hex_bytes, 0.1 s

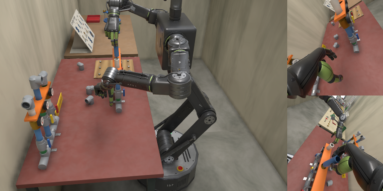R -144 551 1312, 1 100 -4, -9 -4 -100, 18, tips 15 33 123, 23 65 125, 6 65 125, -10 43 56, -22 42 51. L -166 730 1013, 1 100 1, 53 1 -85, 64, tips 15 -7 124, 24 -86 125, 7 -86 125, -10 -40 66, -21 -39 60. Base. Camera 1702, 1 57 82, 100 -2 0

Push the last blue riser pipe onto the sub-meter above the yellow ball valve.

7FE7EA80D800800800F8F80080080080080080080080080080080080080080080080080080080080080055B800800800800800800800800800800800800800800800800800800
